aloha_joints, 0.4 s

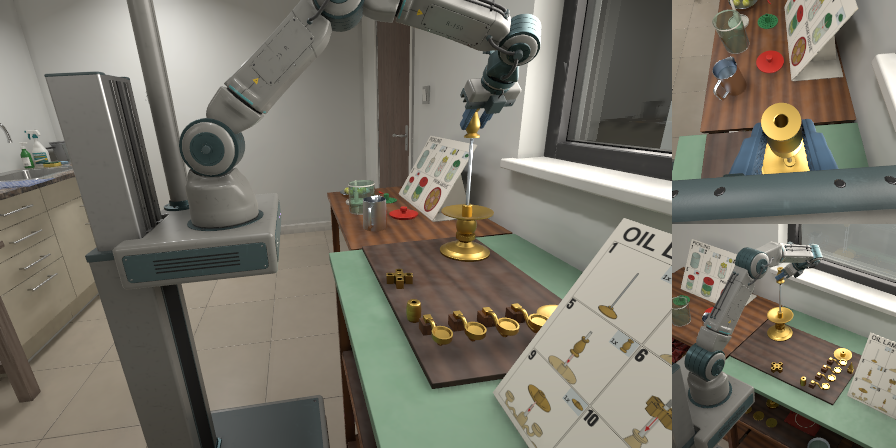R joints 2 42 -11 71 52 83 66, 672 73 360, 1 71 -71, 100 -1 0, 35. Torso joints 606. Base. Camera 224 -772 422, 10 94 -32, 99 -13 -6
[0.032, 0.725, -0.184, 1.245, 0.904, 1.440, 1.145, 0.32, 0.606, 0.000, 0.000, 0.000]

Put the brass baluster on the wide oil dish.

[0.035, 0.733, -0.181, 1.257, 0.907, 1.428, 1.129, 0.00, 0.606, 0.000, 0.000, 0.000]
